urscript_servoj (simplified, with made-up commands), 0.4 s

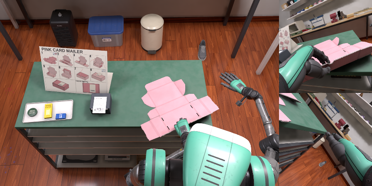R joints 60 35 -50 48 104 -34 -64, 722 -260 839, 39 16 -91, 70 59 40, 30, tips 55 104 75, 27 143 96, 4 153 102, -18 145 97, -39 122 85. L joints 12 20 -54 135 -41 -91 79, 405 35 909, 49 -16 -86, -81 -45 -38, 6, tips 15 -35 125, 24 -57 126, 6 -56 126, -10 -40 66, -21 -39 60. Torso joints 252. Base. Camera -267 216 2237, 55 6 -83, 8 -100 -2
right: servoj([1.0481, 0.6046, -0.8672, 0.8446, 1.8205, -0.5920, -1.1240])
right: rq_move(176)
right: set_thumb([0.055, 0.104, 0.075])
right: set_index([0.027, 0.143, 0.096])
right: set_middle([0.004, 0.153, 0.102])
right: set_ring([-0.018, 0.145, 0.097])
right: set_little([-0.039, 0.122, 0.085])
left: servoj([0.2037, 0.3458, -0.9482, 2.3584, -0.7084, -1.5915, 1.3854])
left: rq_move(238)
left: set_thumb([0.015, -0.035, 0.125])
left: set_index([0.024, -0.057, 0.126])
left: set_middle([0.006, -0.056, 0.126])
left: set_ring([-0.010, -0.040, 0.066])
left: set_little([-0.021, -0.039, 0.060])
set_torso([0.252])
set_base([0.000, 0.000, 0.0000])

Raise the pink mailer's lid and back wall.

right: set_thumb([0.056, 0.103, 0.075])
left: servoj([0.2042, 0.3922, -0.9328, 2.3681, -0.6570, -1.5224, 1.3752])
left: rq_move(255)
left: set_thumb([0.015, -0.046, 0.123])
left: set_index([0.023, -0.050, 0.125])
left: set_middle([0.006, -0.049, 0.124])
left: set_ring([-0.010, -0.040, 0.067])
